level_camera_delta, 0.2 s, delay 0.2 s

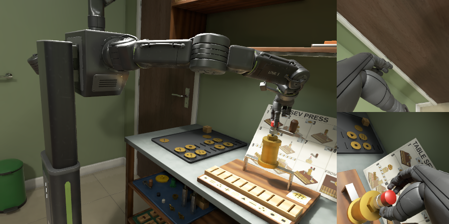R 400 210 781, -2 100 -2, 35 3 94, 33, tips 13 16 105, 20 62 105, 5 63 105, -8 34 53, -18 33 48. L -462 63 1565, 16 94 30, -44 34 -83, 81, tips 13 10 103, 18 -89 104, 3 -90 105, -11 -90 102, -24 -88 86. Base. Camera 1304, 1 24 97, 100 -6 0

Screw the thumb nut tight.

R501498503503455499499t500501500i500500500m500500500r500500501l500500501 L501500501 B500500500
